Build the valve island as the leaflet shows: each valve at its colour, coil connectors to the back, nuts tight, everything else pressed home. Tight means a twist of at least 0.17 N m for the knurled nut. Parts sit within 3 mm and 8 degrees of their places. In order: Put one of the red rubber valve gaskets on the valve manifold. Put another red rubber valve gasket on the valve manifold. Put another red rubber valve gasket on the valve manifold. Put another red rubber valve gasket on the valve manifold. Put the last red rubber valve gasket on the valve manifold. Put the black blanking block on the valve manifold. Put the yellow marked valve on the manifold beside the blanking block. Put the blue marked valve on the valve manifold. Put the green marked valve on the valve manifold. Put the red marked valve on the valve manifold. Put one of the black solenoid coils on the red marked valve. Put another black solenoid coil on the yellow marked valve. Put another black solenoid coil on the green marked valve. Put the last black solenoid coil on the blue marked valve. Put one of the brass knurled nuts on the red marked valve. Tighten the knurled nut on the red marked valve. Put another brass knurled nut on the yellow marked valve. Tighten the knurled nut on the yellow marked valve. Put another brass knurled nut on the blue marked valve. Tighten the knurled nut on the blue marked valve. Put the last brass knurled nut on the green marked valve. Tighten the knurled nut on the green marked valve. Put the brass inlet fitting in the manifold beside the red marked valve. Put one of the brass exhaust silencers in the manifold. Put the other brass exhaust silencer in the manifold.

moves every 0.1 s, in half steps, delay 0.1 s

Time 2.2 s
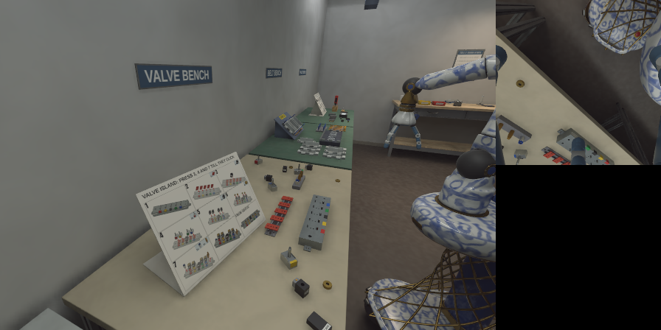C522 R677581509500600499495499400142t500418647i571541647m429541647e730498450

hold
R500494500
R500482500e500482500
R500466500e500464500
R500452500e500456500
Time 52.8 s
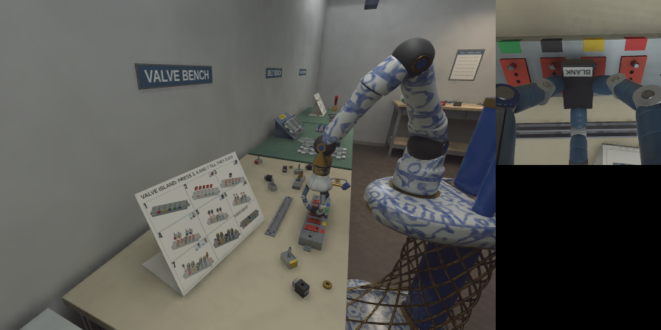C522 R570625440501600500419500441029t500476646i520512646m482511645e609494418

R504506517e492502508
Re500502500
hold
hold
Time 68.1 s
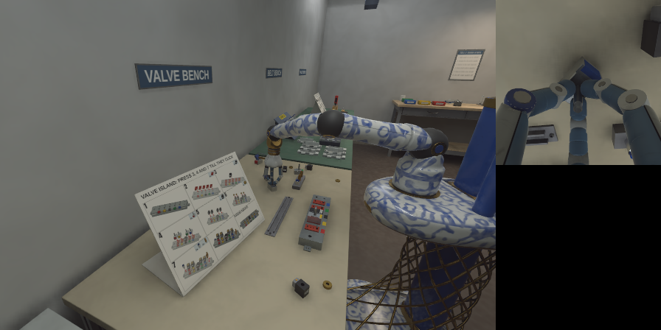C522 R534633512501600500586499551007t500488647i510505647m490506647e574544446

Rt500503499i497498498m504497498
Rt500505497i493496495m510494495
Rt500505496i492496494
R502490500500494500500
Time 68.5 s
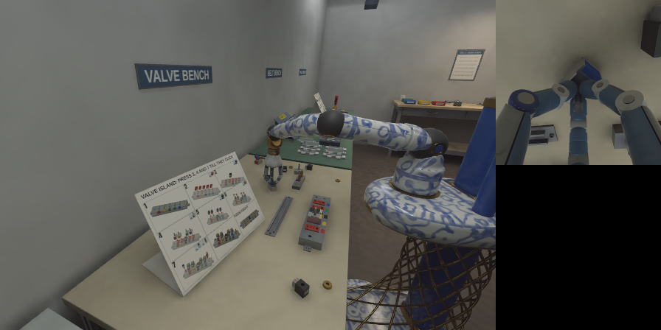C522 R534633512501600500586499551005t500490647i509505647m490506647e574544446

R505468497500482500500
R513448486500456500500i493497496m508496496
R528438472500422500500e514442464
R539444459500400500500t500506497i492496496m509495495e520434456
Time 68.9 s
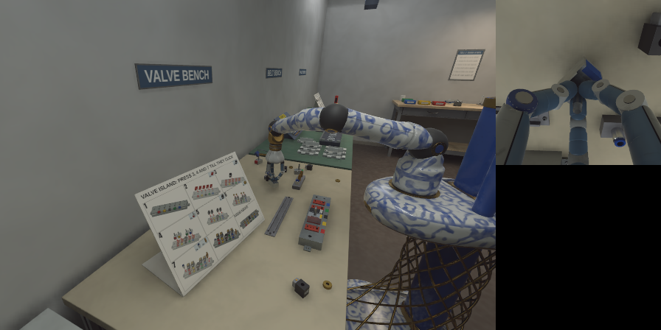C522 R536625510500600501572499570005t500490647i508505647m490506647e575539444

R545458456500392498500t500507497i491496495m510495495e525432459
R543472458500392498500t500507496i490495494m511494494e527438468
R542480461500390498500e529440474
R542486461500390498500e530444480
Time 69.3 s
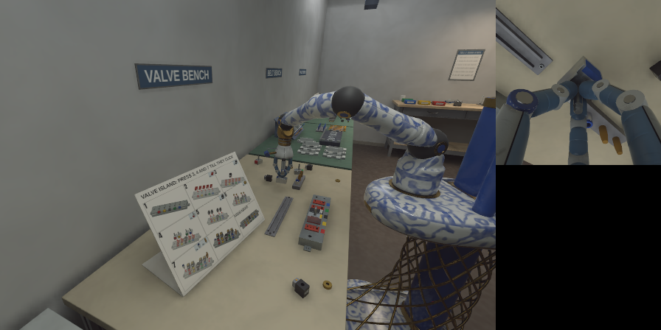C522 R546617501500600501501499600004t500490646i508505646m491506647e580525435

R539490459500390498500e533444485
R540494461500390498500e535446493
R538496464500390498500e536448497
R538498464500390498500e537450501
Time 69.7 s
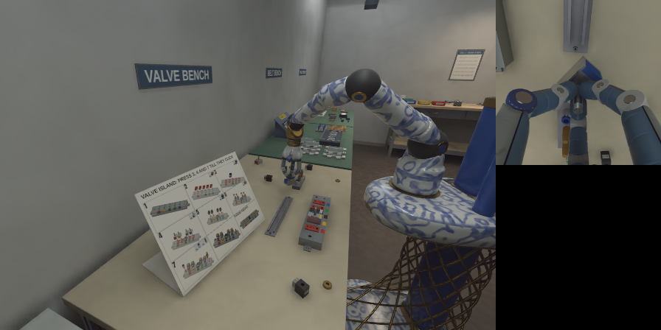C522 R554616492500600501427499569004t500490646i508505646m491506647e587512431

R538498462500390498500e541452506
R540500461500390498500e542452510
R542500461500390498500e542454512
R541502459500392498500e545456514
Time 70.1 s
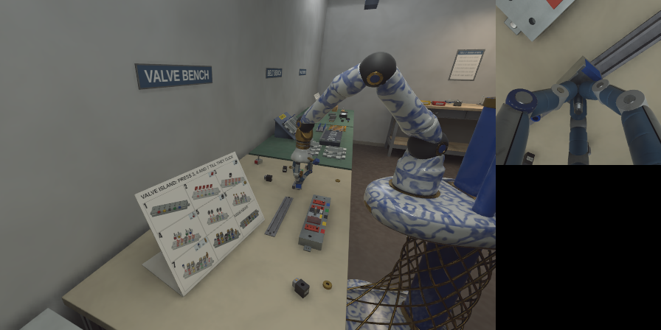C522 R563616484500600501400500494004t500490646i508505646m490506647e596501433

R543504456500392498500e545460516
R548504453500392498500e545462516
R555508449500390500500e547464515
R551512450498404500500
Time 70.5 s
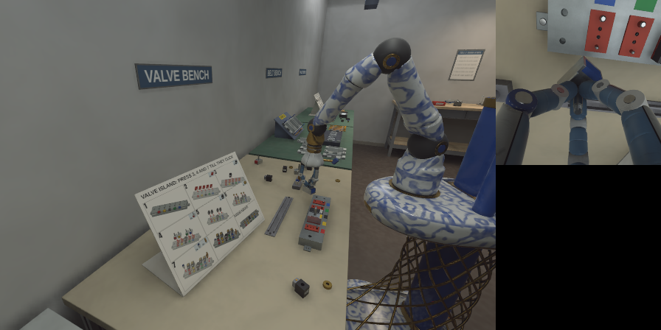C522 R573617474500600501436501423004t500490646i508505646m490506647e606492436

R543518458500430498500
R530516470500458498500
R513506486500482500500
hold
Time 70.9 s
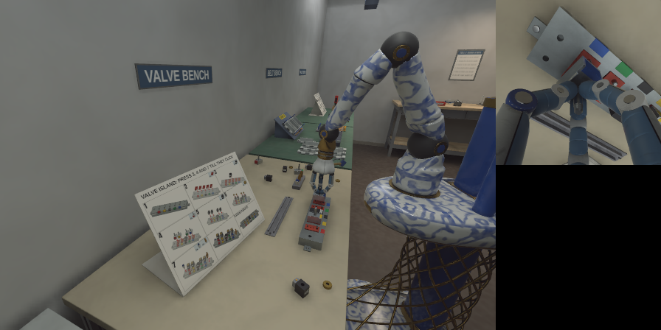C522 R581620466500600500477501403004t500490646i508505646m490506647e612488438

Rt500507497i489496495
hold
R500502500498498500500
R504506499495494505500
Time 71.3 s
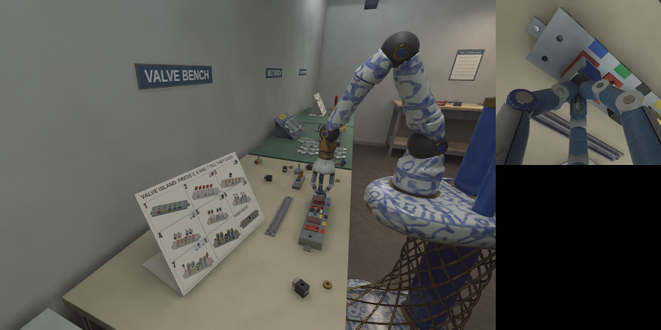C522 R581620466500600500478500403004t500490646i508505647m490505647e613488439

R504508499496492507500
R502506500
R500506500
R500510500
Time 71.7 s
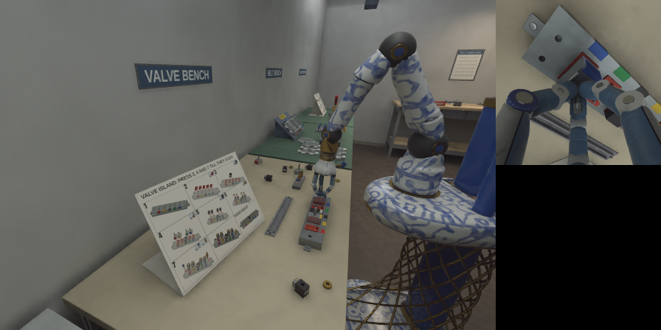C522 R582622466497600498482498402004t500490646i508505647m490505647e613487442

R500512502
R500514500
R500514498
R500518500
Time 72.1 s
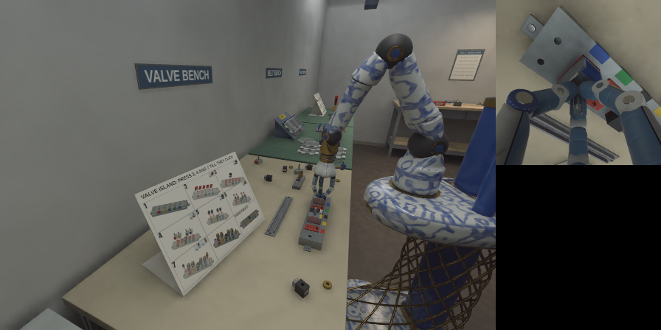C522 R582624466497600498481498402004t500490646i508505647m491505647e611489443

R498520500
R498522499500500500500i491494494
R498522499
hold
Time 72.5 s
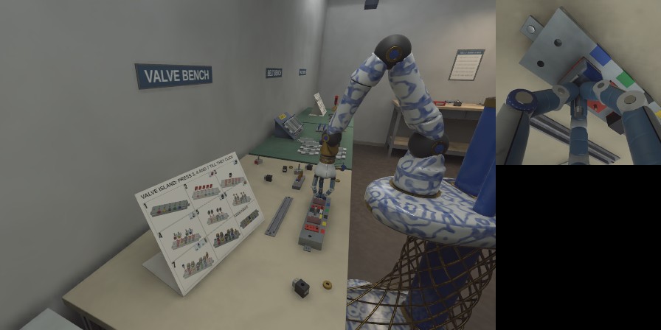C522 R582625467496600499481498402003t500492645i508506646m491506647e610489444

hold
R497516497t500504499i493495497m508495496
R497510497t500501500i497498499m503498499
R498506499t500499500i500501500m499500500
R498498499t500499500i501501500m499501500
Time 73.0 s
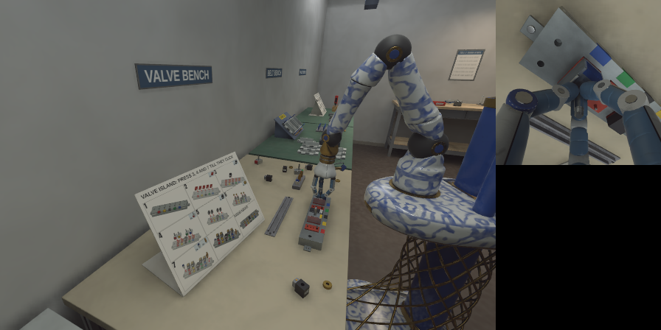C522 R582625466497600498481498402004t500492645i508506646m491506647e611489444

R498482499t500498500i502501500m498501500
R498460500t500498500i502501500m498501500
R500434510t500495500i504503500m495503500
R499420529500502500500t500493500i505502500m496502500e557470482
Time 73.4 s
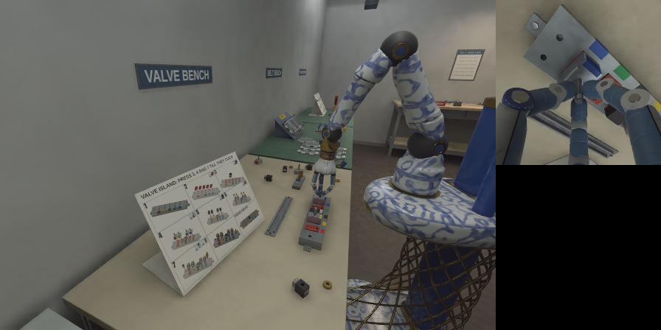C522 R582619467497600498481498402010t500489645i511507646m488507647e614487442

R498432565500506498500t500494501
R496454598501510498500m498500500
R495476621501514498500
R496488625501516498500m499500500
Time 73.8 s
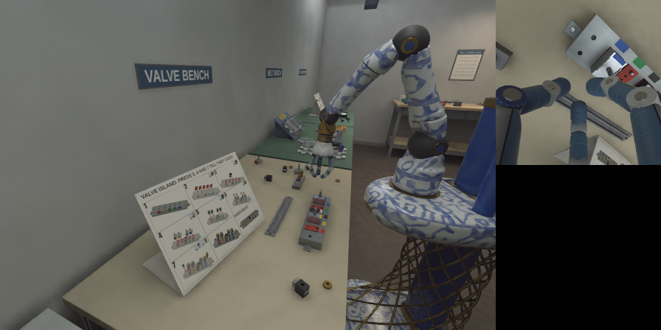C522 R581607482497600498476498403020t500482646i515509646m485509647e622483443

R498498624501518498500
R498502624501518498500e447538552
R496506623501518498500
R495510621501518498500
